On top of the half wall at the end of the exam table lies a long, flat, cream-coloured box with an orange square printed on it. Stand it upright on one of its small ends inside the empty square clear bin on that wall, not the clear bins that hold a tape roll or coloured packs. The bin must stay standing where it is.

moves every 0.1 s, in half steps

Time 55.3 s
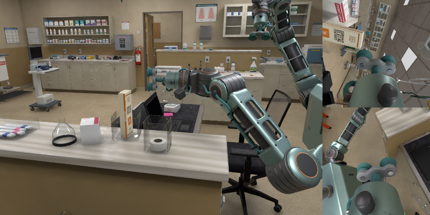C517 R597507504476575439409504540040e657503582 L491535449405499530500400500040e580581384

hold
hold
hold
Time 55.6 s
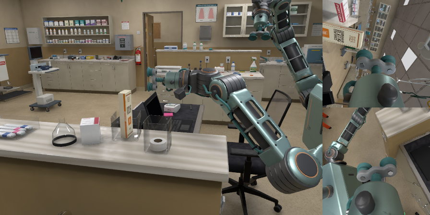C517 R597507504476575439409504540040e658503582 L491535449405499530500400500040e580581384

hold
hold
hold
hold
hold
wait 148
done
